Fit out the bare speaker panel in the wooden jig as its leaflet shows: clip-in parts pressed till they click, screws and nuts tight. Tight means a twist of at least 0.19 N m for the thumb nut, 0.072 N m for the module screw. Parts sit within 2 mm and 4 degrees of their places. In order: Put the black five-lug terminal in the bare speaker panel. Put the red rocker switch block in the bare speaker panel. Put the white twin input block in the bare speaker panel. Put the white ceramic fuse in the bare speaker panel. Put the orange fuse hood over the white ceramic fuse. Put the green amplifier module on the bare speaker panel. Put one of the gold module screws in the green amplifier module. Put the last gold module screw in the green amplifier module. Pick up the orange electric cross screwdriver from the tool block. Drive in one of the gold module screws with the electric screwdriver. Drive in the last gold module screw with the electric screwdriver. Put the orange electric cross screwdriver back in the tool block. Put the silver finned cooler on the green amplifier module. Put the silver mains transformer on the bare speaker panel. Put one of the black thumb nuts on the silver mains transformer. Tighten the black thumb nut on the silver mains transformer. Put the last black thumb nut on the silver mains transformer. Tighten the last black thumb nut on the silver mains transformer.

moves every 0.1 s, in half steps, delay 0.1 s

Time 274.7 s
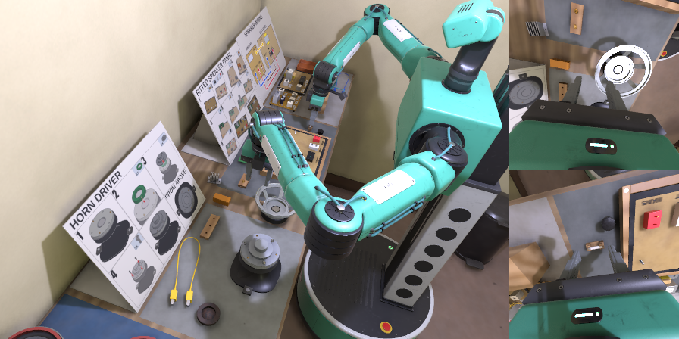C542 R587728581500600500469500405054e644644649 L525708460501600503595500469048e556648373

L454494434496500502500
L468496455e511494489
L479496472
L488496483498500500500
L495498490
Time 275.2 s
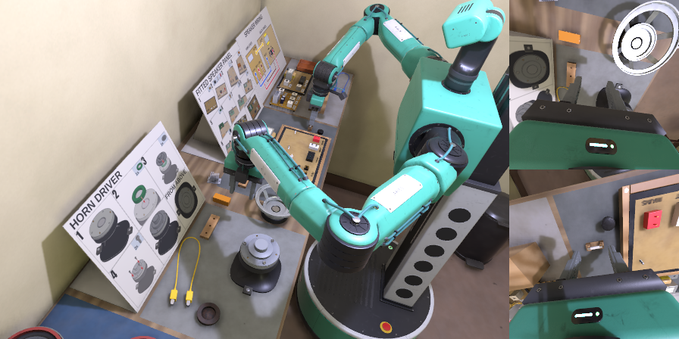C542 R587728581500600500469500405054e644644649 L514707446500600501595500469048e562648366

hold
L502498500
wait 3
L502498502
L504498504
hold
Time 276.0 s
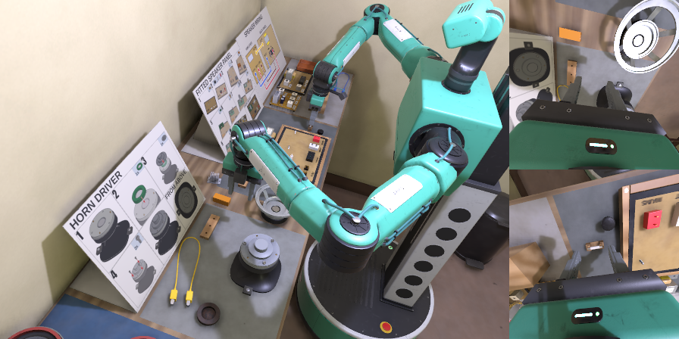C542 R587728581500600500469500405054e644644649 L514707446501600500595500469048e562648366

hold
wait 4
R502512498500500500491
R500526498
R500528498
R500522498
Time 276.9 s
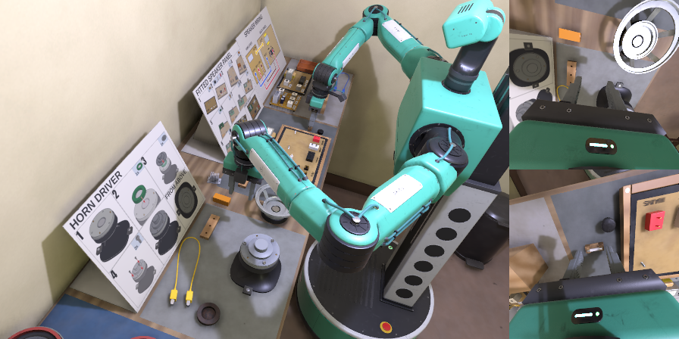C542 R587731580500600500469500405045e642645649 L514707446501600500595500469048e562648366

R502512500
L502498500
hold
R502498500500500500476
hold
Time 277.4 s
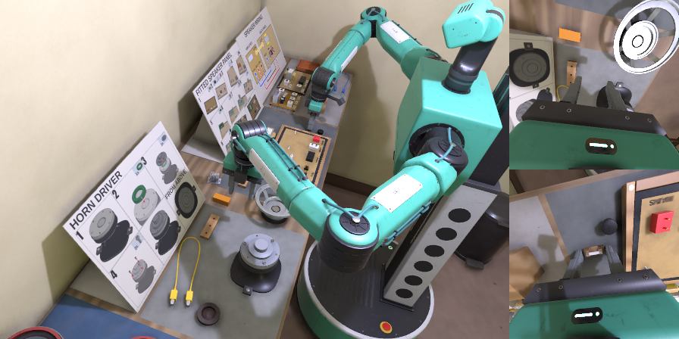C542 R587734580500600500469500405045e641646649 L514707446501600500595500469048e562648366

hold
hold
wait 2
R502488500
R502474496
R498446480
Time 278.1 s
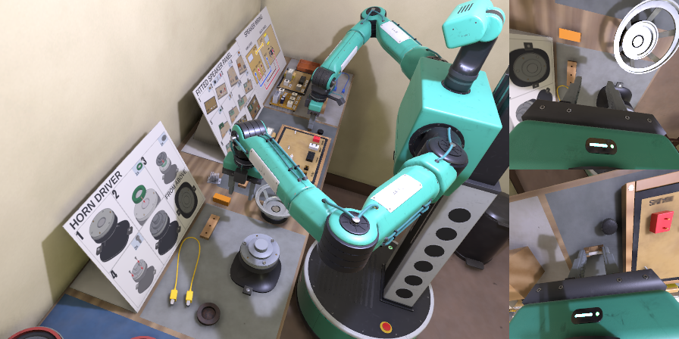C542 R587734580500600500469500405032e642647649 L514707446501600500595500469048e562648366

R492424459e469460485 L504496498500500502500
R488436435
R485446417
R482464405
R481482399e398480439
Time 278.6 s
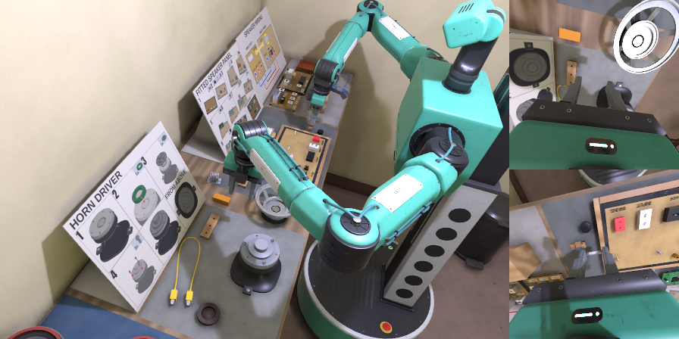C542 R584718565500600500469500405031e625637641 L514707446500600500595500469048e562648366

R483494395
R483498393
R483498395
R483498395
R483498397e424498414
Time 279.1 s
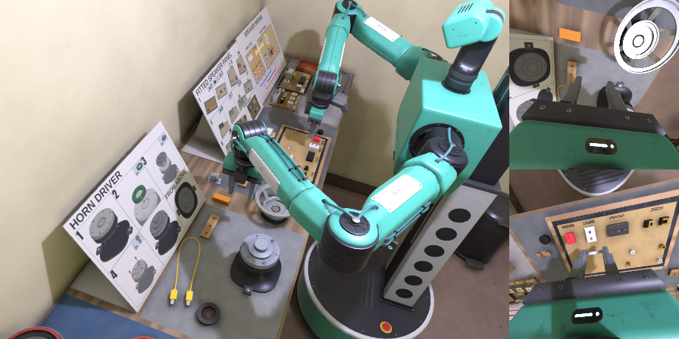C542 R579716539501600501468501405031e603636624 L514707446500600500595500469048e562648366

R485502397
R485514401
R486530409
R490540435
R494542460
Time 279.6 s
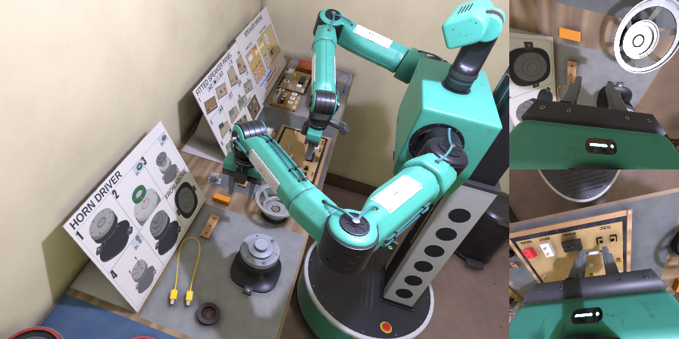C542 R574720511501600501469501405031e584638600 L514707446500600500595500469048e562648366

R499528484
hold
hold
R502498500
hold
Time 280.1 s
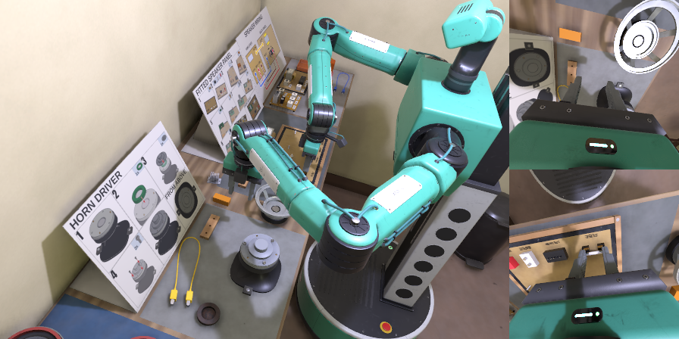C542 R573726506500600500468500405031e581643594 L514707446500600500595500469048e562648366

hold
hold
hold
R502498504
hold
hold
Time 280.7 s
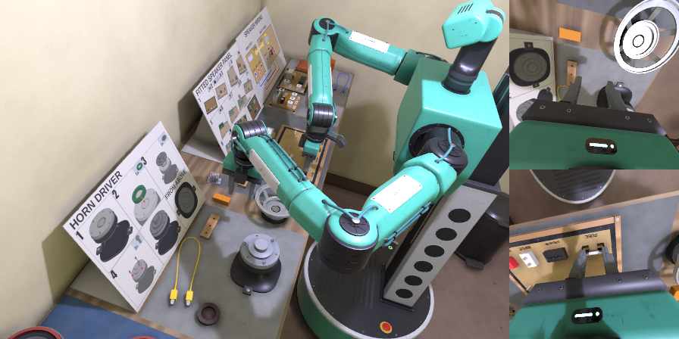C542 R573726506500600500468500405031e581643594 L514707446500600500595500469048e562648366

R504498502
hold
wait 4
R502504502
R502508502500500502500
R502510502
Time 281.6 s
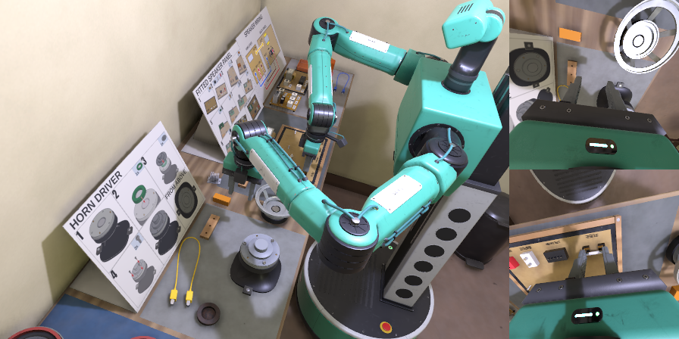C542 R573726506500600500469500405031e581643594 L514707446500600500595500469048e562648366

R502508502500500500511
R502506502
hold
hold
R502496500
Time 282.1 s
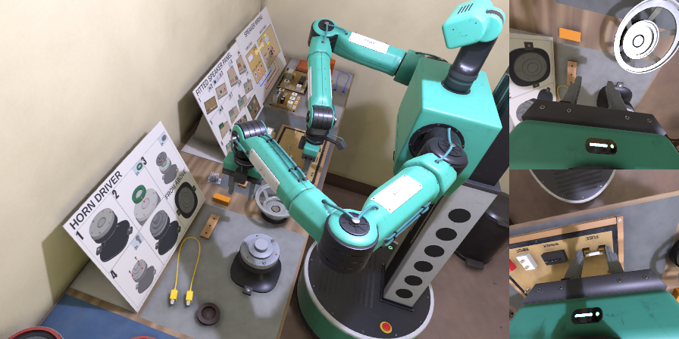C542 R573729506500600500469500405042e581644594 L514707446500600500595500469048e562648366

R504490500
R502484502
R502488502
hold
hold
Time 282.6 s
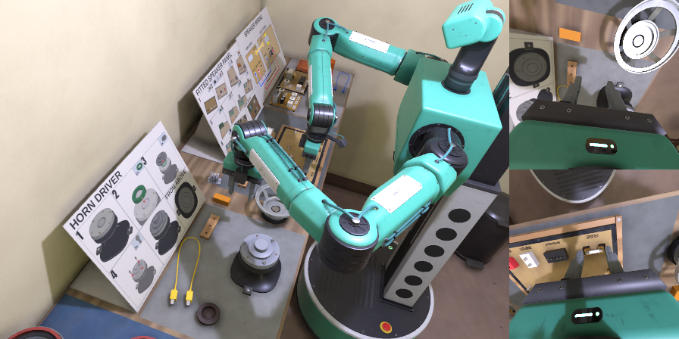C542 R573726506500600500469500405042e581643594 L514707446500600500595500469048e562648366

R502498502500500500477
hold
hold
hold
R502500500
R502504500
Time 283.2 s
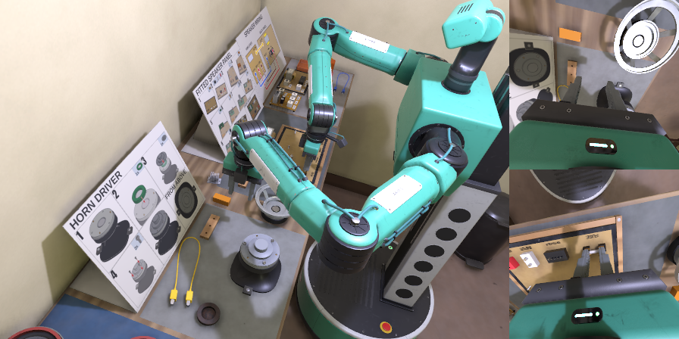C542 R573726506500600500469500405019e581643594 L514707446500600500595500469048e562648366

R502508500
R502508502e498498496
R502510502e498500496
R502512502e500508500
R502512502
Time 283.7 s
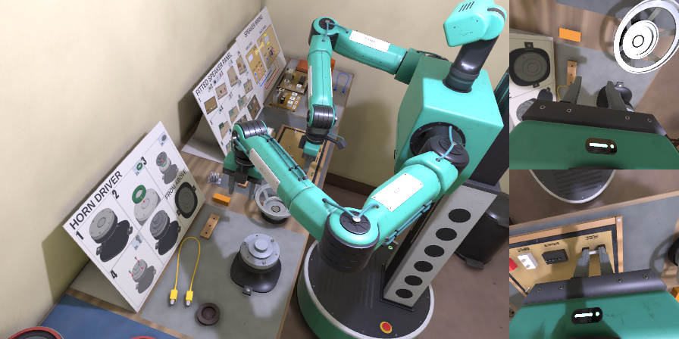C542 R573728506500600500469500405019e581643594 L514707446500600500595500469048e562648366

hold
R502504502
R502496502
R502490502
hold
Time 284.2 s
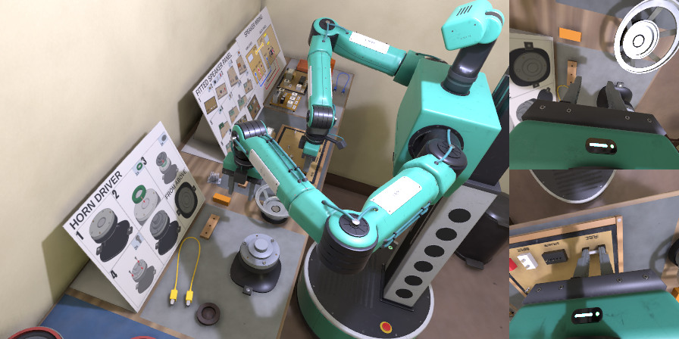C542 R573728506500600500469500405019e581643594 L514707446500600500595500469048e562649366

hold
hold
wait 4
R502492502 L493512517500470500496
R505486506 L485526531500440500500
R511482531 L478536542500420500500
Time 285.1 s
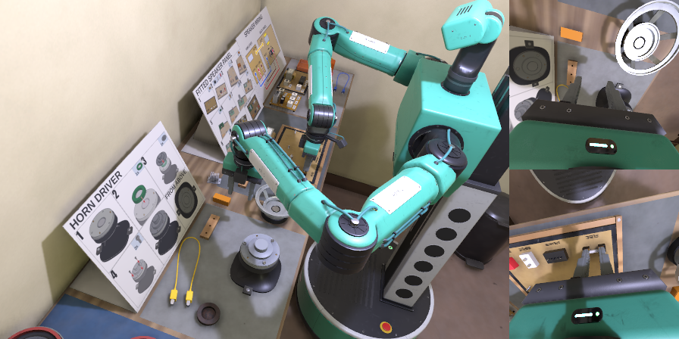C542 R573726506500600500469500405019e581642594 L513708447500600501598500478044e561649367

R517478559 L474538544500410500500e465510541
R523472582 L476540546500406500500e464510547
R529470596 L476540548500404502500e464514549
R531472602 L474540546500404502500e466518549
R529474602 L474538544502408500500e468518551
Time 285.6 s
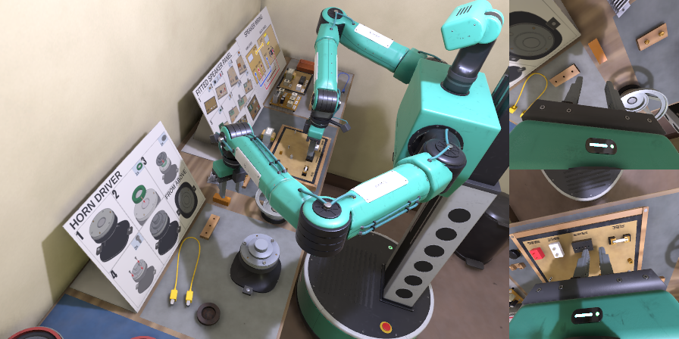C542 R578720523500600500469500405019e591638611 L506720459500600500582500558044e551652379

R531478602 L479536536502424500500
R529480602 L488528525500444502500
R531482602 L495514514500470502500
R531482604e609498573 L499504506
R531484602e612500562
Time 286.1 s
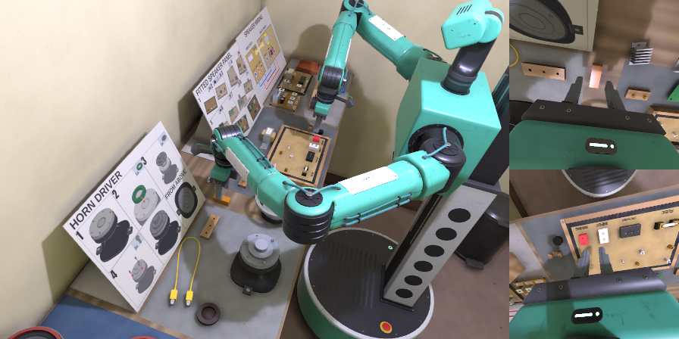C542 R586714551500600500469500405019e617635635 L501728467500600500534500594044e546656388

R529484600e615510556
R529484602e621514550
R529484602e620516540
R529486596e611520528
R526488586
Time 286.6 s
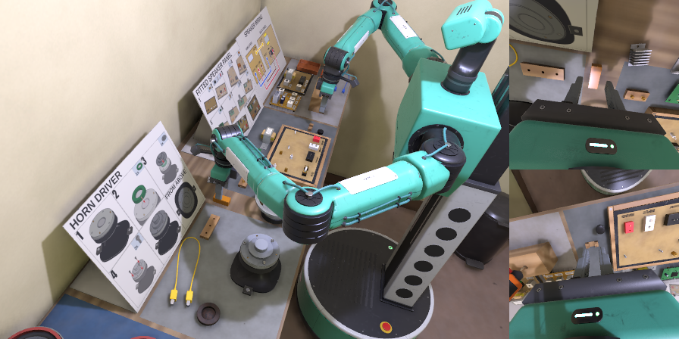C542 R593710578500600500469499405019e651638650 L501728468500600500534500594044e546657388

R519490561
R511492535
R503496514
R500498504
hold
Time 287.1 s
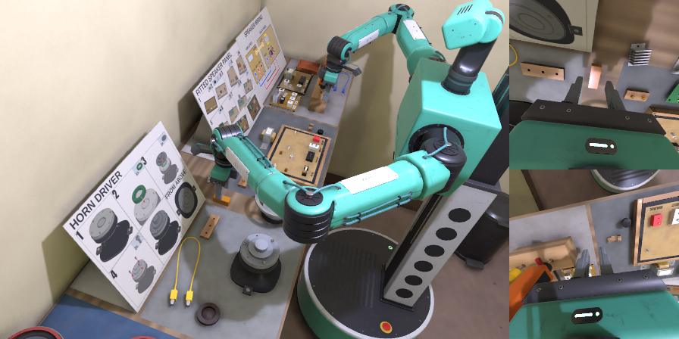C542 R597708593500600500469500405019e668642653 L501728468500600500534500594044e546657388

hold
hold
hold
L502498498
R500500496 L502498496
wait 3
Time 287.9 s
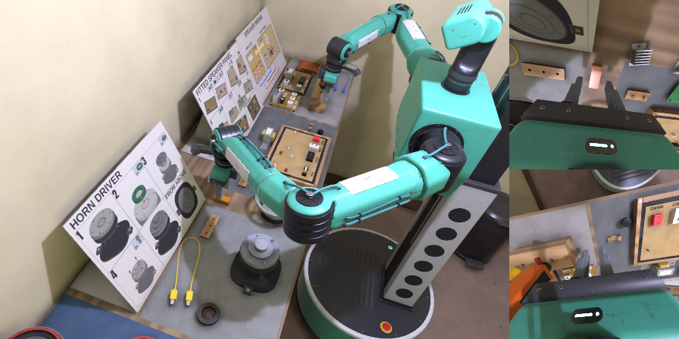C542 R597709593500600500469500405019e667642653 L501728467500600500534500594044e546657388

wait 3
L504518502500498500491
L506538503
L504544502
L502534500
L502518500
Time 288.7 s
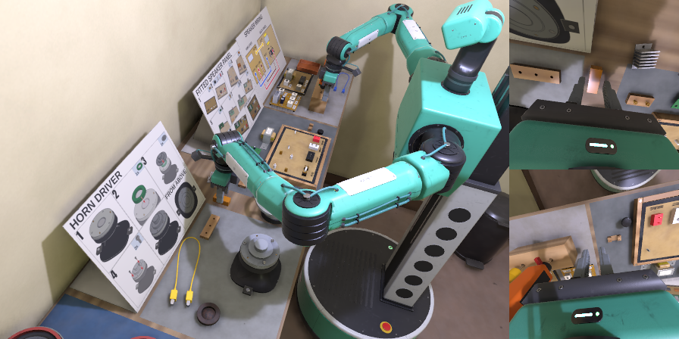C542 R597709593500600500469500405019e667642653 L501735468500600500533500594035e546660389

hold
hold
L500498498500500500477
hold
L502498500
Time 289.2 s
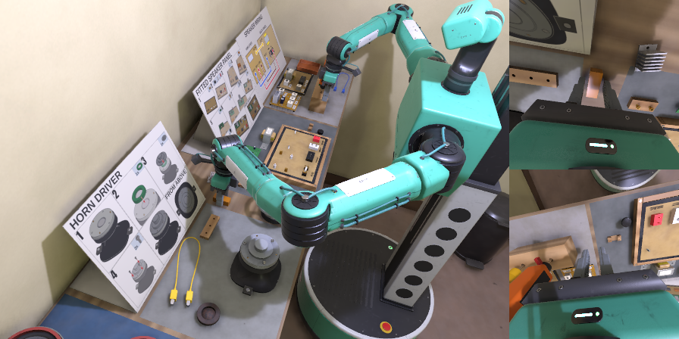C542 R597709593500600500469500405019e667642653 L501738468500600500533500594029e546661389

hold
hold
hold
L502478498e500486498
L504456500500502500500e498476500
L519446508500510500500
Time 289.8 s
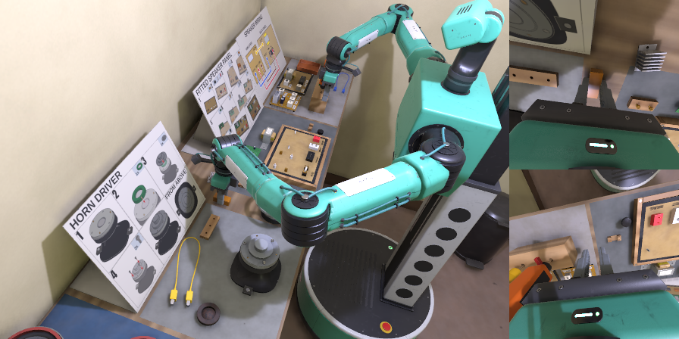C542 R597709593500600500469500405019e667642653 L501736468500600500533500594021e546660389

L538446519500522500500
L552436525500532500500
L563424531500538500500
L569422534500542500500
L576430538500544498500e493468515
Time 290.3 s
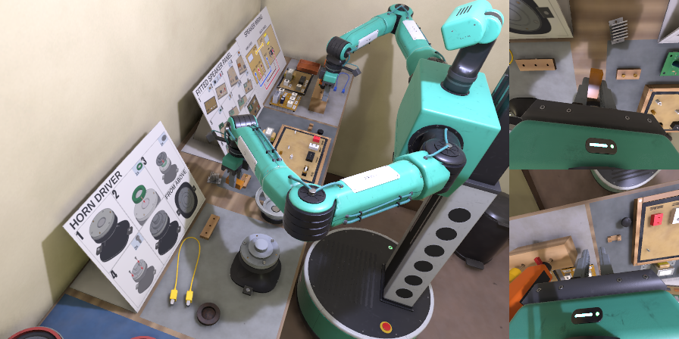C542 R597709593500600500469500405019e667642653 L514717474499600500557500582021e546651388

L582444543500550498500e490468523
L586460545500554500500
L593478548498558500500
L597490550498558498500
L597506550500558498500
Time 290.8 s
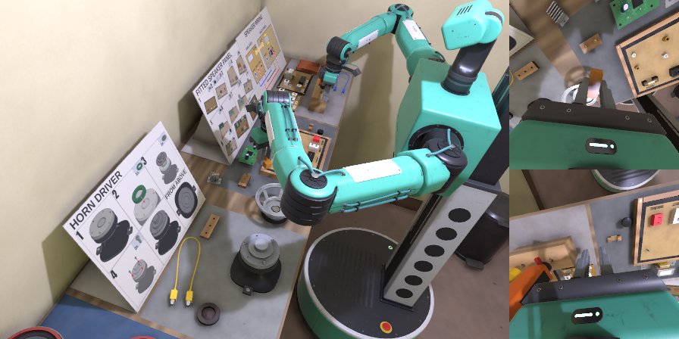C542 R597708593500600500469500405019e667642653 L537706487499600500590501545021e543646396

L593518548502558500500
L590532546500556500500
L586544545500554500500e478518566
L582556543500552498500e480524570
R502498498 L576560538500546500500
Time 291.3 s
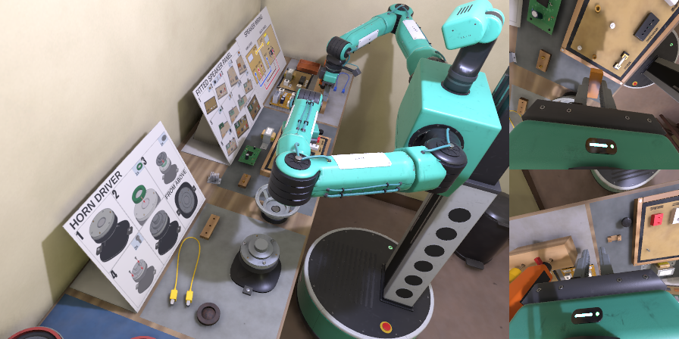C542 R597708593500600500469500405019e667641653 L561714500500600500600500493021e537650413

L561556529500536500500
L542542520502526500500
L521524508
L506508501500504500500
L502500498
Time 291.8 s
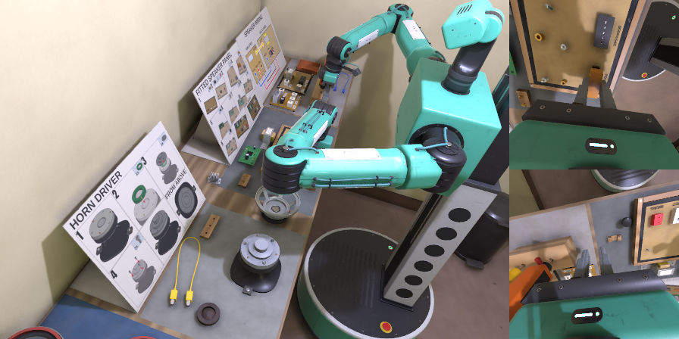C542 R597709593500600500469500405019e667642653 L573725506500600500595500469021e535657422

L502498498
hold
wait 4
L500504498502498498500
L498510498
L498514498
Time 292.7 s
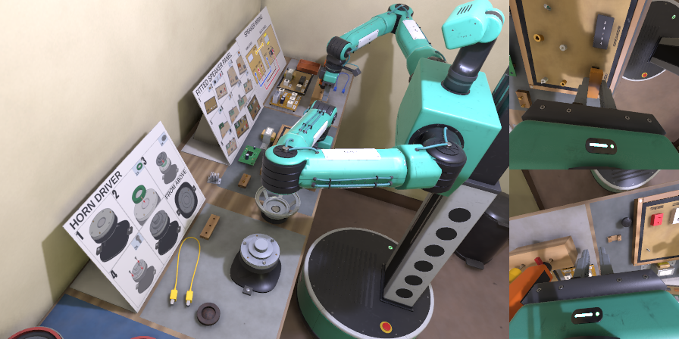C542 R597709593500600500469500405019e667642653 L573726506501600500595500468021e535657422

L500516498
L502516498
L502518498
L502518498
L502516498
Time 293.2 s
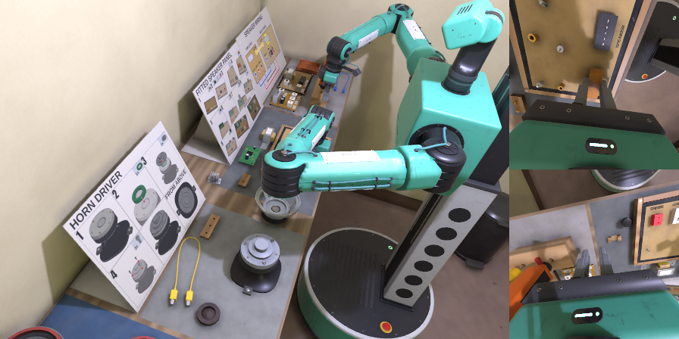C542 R597708593500600500469500405019e667642653 L573731506501600500595499469021e535661422

L502516498
L502520498
L502520498
hold
L502510498
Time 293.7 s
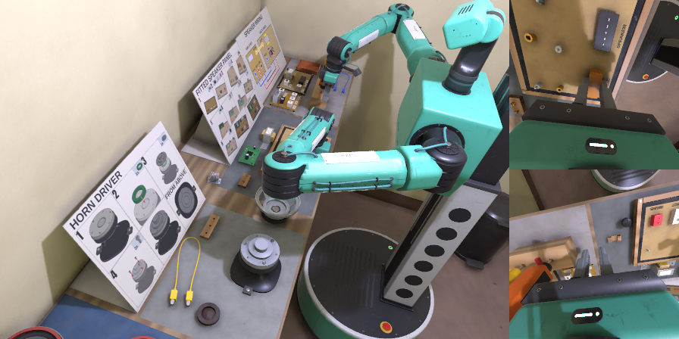C542 R597709593500600500469500405019e667642653 L573732506500600500595500469021e536661422

L502502498500500498513
L502500498
L502500498500500500500
L502496498
hold
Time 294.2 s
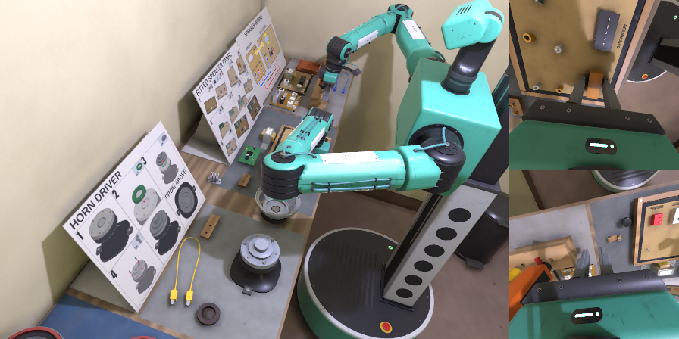C542 R597708593500600500469500405019e667642653 L573732506501600500595499469034e536661422

hold
hold
L502478498
L500456500
L488442503e498458496
L473444510500500500540e498460500
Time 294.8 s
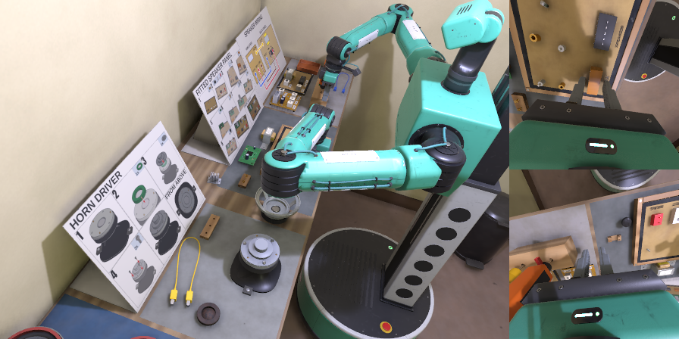C542 R597708593500600500469500405019e667642653 L573727506501600500595499469034e535659422

L446462523500500500540
L421486535500500500533
L411500536
L409504536500500502500
L411508534
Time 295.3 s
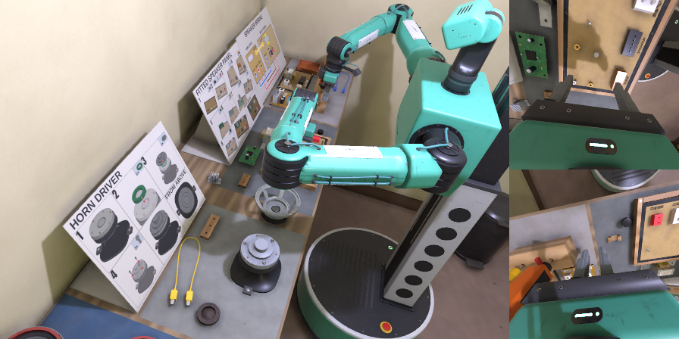C542 R597709593500600500469500405019e667642653 L556720514501600500595499469079e535653424

L410512532e496502524
L408512530
L410510530
L430514524
L449514517
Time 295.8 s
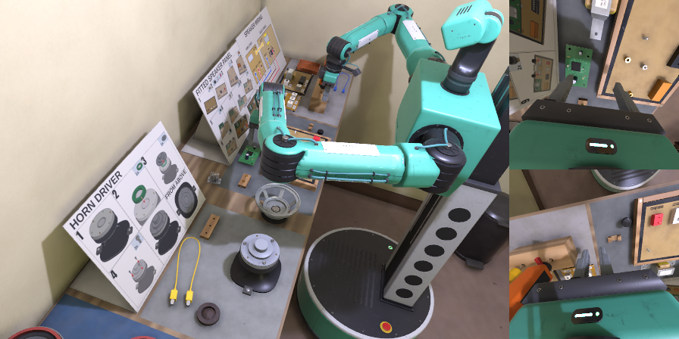C542 R597708593500600500469500405019e667642653 L531723523501600500595499469079e535655431

L475508508
hold
hold
hold
L500498498
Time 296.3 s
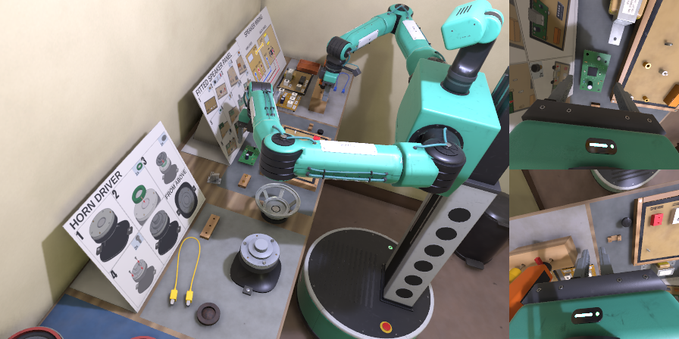C542 R597708593500600500469500405019e667642653 L524725526500600500595500469079e534657434

hold
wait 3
L502500498
hold
hold
hold
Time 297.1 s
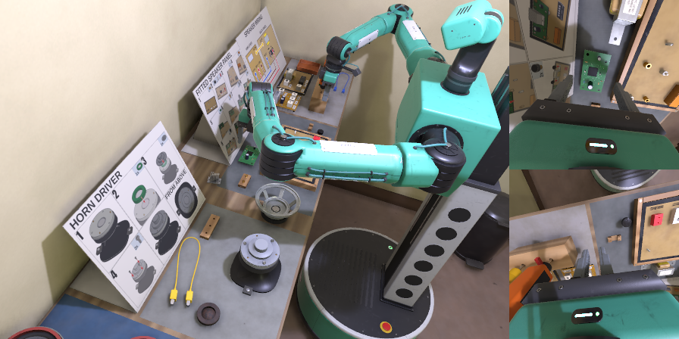C542 R597709593500600500469500405019e667642653 L524725526500600500595500469079e534657434

Re492490499 L500516498500502500491
L500534496
L500542496
L502540496
L502532498
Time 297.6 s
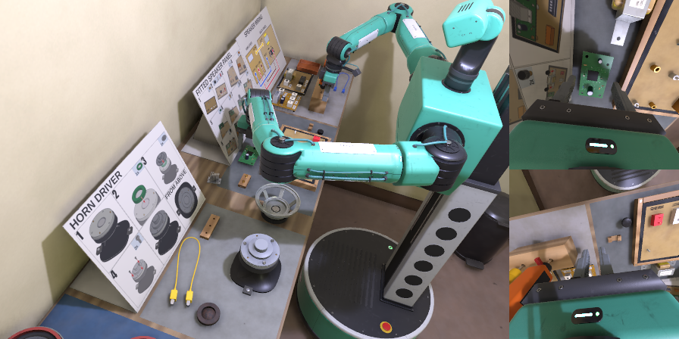C542 R597709593500600500469500405019e667641653 L524733525500600500595500468070e535660435

L502526498
L502516498
hold
hold
L502498500500500500477
hold
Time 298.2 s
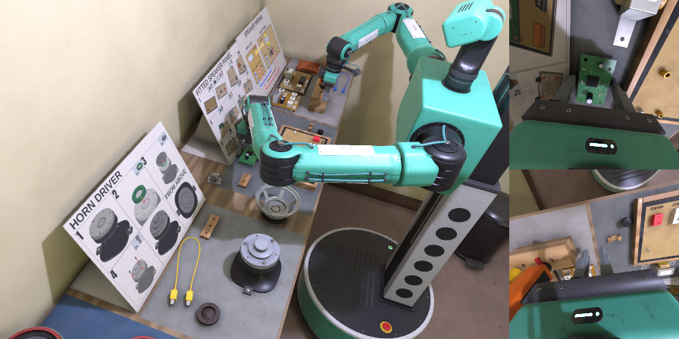C542 R597709593500600500469500405019e667641653 L524737525500600500595500468070e535663435

L500498498
hold
hold
L502498498
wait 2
L502488498
L502474498
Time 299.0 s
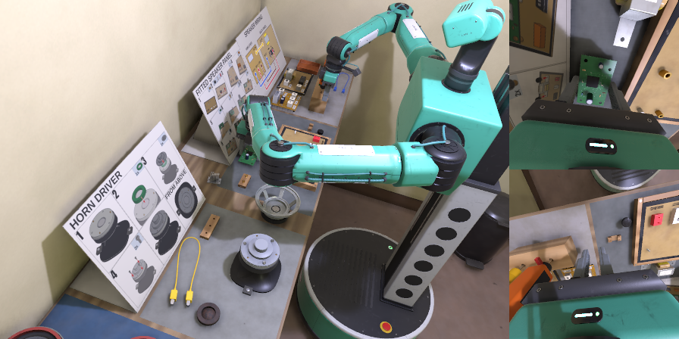C542 R597709593500600500469500405019e667641653 L524737525500600500595500468057e535663435

L504454498
L510442495e498470496
L533444489e499468484
L557452481e500476476
L576472475e500482476
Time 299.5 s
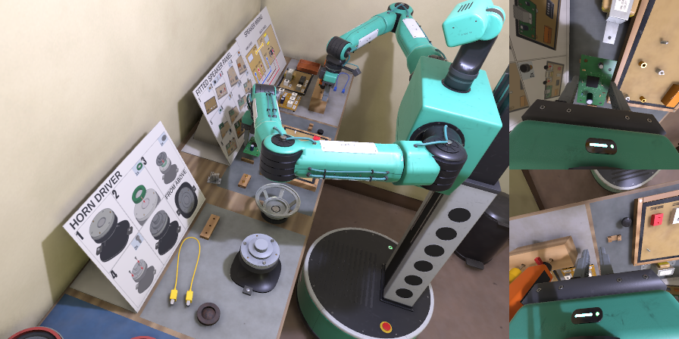C542 R597709593500600500469500405019e667641653 L529725524500600500595500468057e535656433

L584492475
L584508475
L580514475
L564522478
L541524486
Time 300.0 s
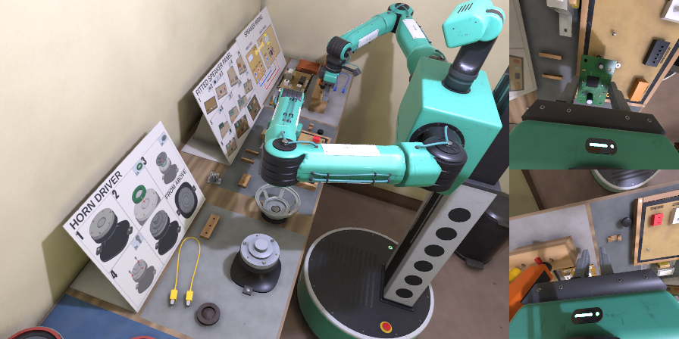C542 R597708593500600500469500405019e667641653 L550725518500600500595500468057e535655427

L520514494
L506504497
hold
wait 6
L502504498502500502500
L502510498
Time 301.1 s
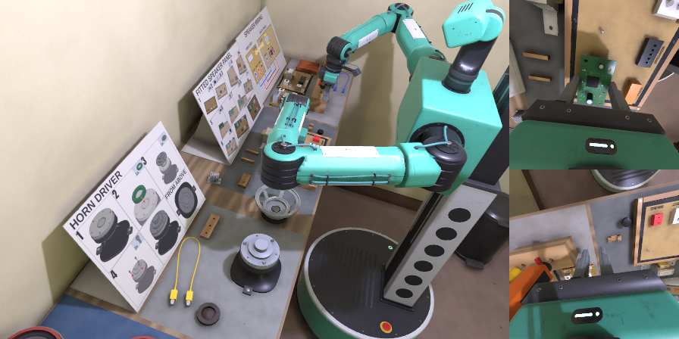C542 R597709593500600500469500405019e667641653 L554728517500600500595499468057e535658427

L502512498
L500512498
L502512498
L502510498
hold
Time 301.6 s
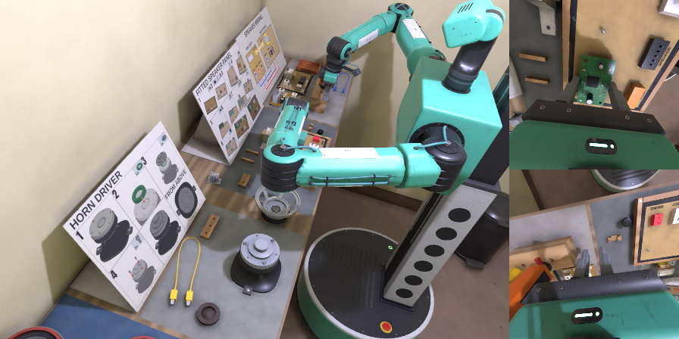C542 R597709593500600500469500405019e667641653 L554731517500600500595500468057e535660427

L502502498
hold
L502500498500500500513
hold
hold
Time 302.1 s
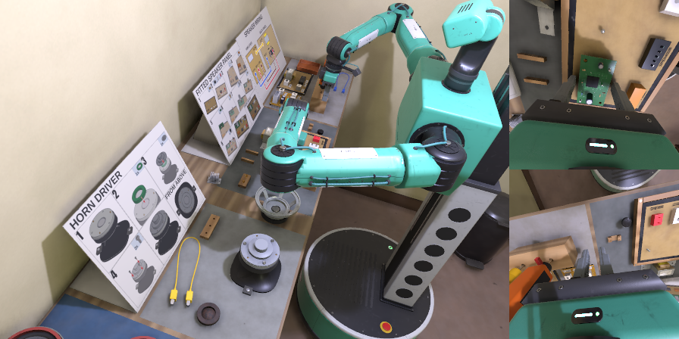C542 R597709593500600500469500405019e667641653 L554732517500600500595500468070e535660427

hold
hold
L500498498
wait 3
L502458498e498472498
L500426496
L484444483
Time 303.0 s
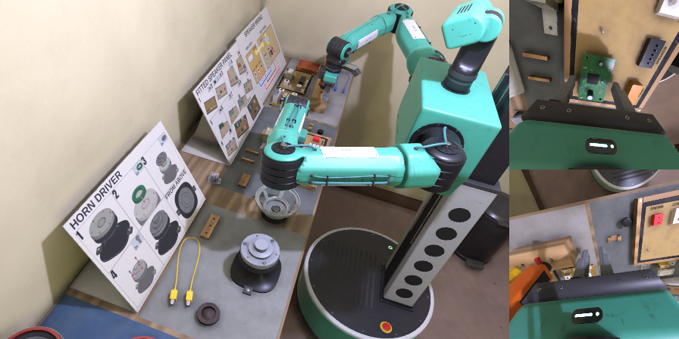C542 R597709593500600500469500405019e667642653 L554726517500600501595500468070e535658427

L463484467500500500460
L439504451500498500460
L424506438500498500469
L420504435500500500500e513496439
L420504433
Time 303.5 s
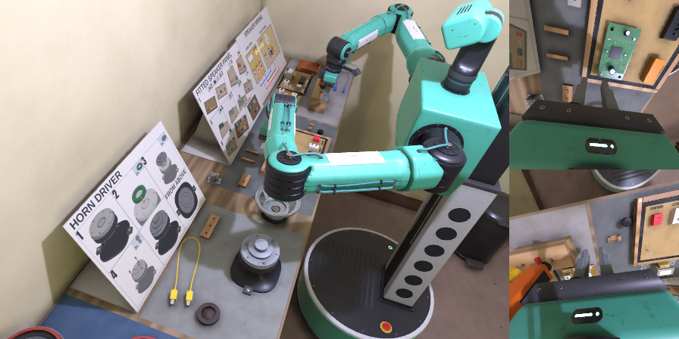C542 R597708593500600500469500405019e667642653 L539723505500600501595500468027e536654415

L420506435
L422510437
L441520451
L463528469
L483518485
